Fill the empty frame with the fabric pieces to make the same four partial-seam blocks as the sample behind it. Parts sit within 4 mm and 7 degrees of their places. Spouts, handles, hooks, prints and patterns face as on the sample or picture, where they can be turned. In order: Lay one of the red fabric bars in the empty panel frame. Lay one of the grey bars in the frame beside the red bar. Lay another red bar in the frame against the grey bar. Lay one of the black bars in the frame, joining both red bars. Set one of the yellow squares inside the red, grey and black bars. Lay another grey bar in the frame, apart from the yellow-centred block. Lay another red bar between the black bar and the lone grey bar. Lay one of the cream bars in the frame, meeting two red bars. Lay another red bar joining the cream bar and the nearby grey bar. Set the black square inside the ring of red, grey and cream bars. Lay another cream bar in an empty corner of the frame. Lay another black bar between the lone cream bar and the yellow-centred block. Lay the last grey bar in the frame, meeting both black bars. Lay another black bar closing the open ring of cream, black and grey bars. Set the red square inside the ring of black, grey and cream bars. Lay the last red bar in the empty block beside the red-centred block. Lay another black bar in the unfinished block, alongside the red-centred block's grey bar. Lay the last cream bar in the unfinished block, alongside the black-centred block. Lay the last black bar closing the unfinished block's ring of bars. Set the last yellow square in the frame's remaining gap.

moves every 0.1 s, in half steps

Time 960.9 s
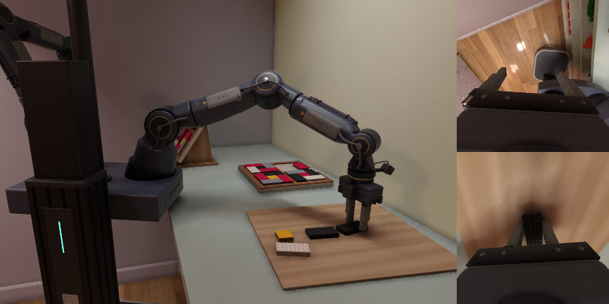C514 R587599453500600500540500408039e530509496 L339528589500600500599500487110e321456514

R498482500
R498464504
R494444526
R491436553
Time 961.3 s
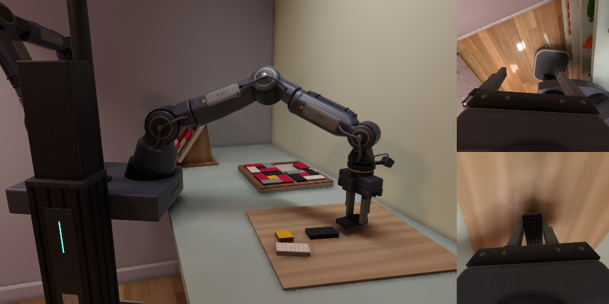C514 R587593455500600500540500408039e528504498 L339528589500600500599500487110e321456514

R487450581500502500500
R483470601500504500500
R482486609500506500500
R480494609
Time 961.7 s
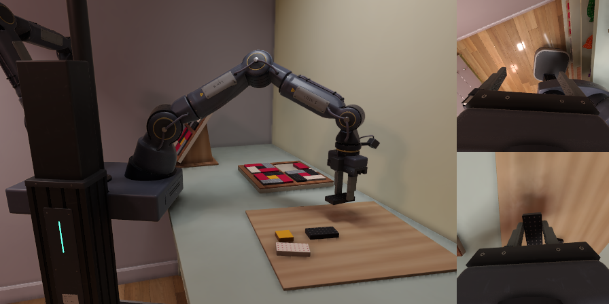C514 R584586475501600500538500407039e523493510 L339528589500600500599500487110e321456514

R480496611500504500500e474472562
R482498609500506502500
R482498613
R482498613500504500500
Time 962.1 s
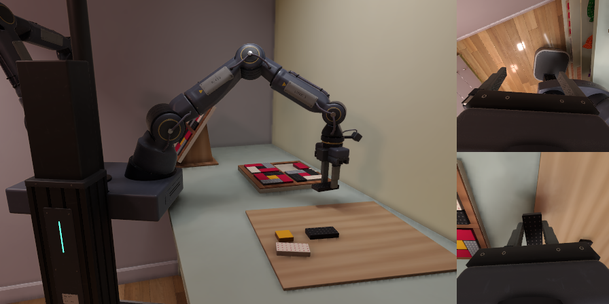C514 R580586500500600500535500406039e517488523 L339528589500600500599500487110e321456514

R482498609502504500500
R480498611502506500500
R482498607
R482498611500504500500e473500552
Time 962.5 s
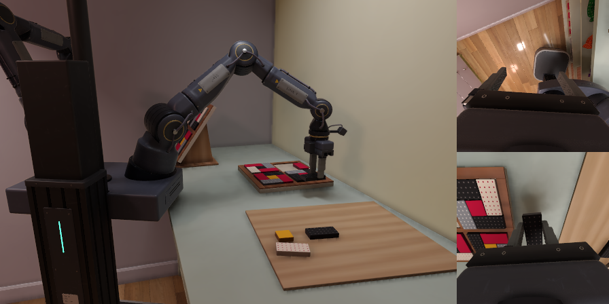C514 R577585524500600500531500405039e511485533 L339528589500600500599500487110e321456514

R482498609500504500500e475506554
R480498611500506500500
R482498607
R482498611502504500500
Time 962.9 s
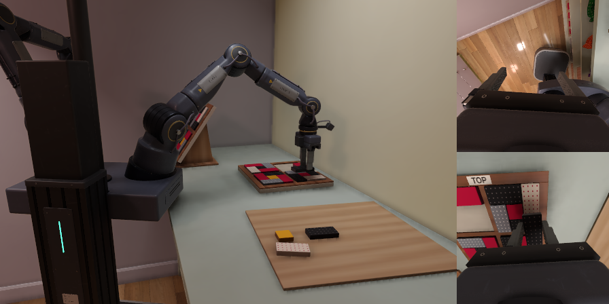C514 R573585547500600499528499404039e506487544 L339528589500600500599500487110e321456514

R482500611502504500500
R482504607502504500500
R483512601500504500500
R484518583
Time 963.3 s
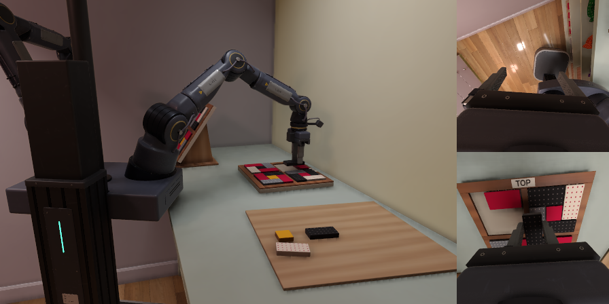C514 R570586568500600500525500403039e503492553 L339528589500600500599500487110e321456514

R489522555
R496520524
R497512508
R498504502
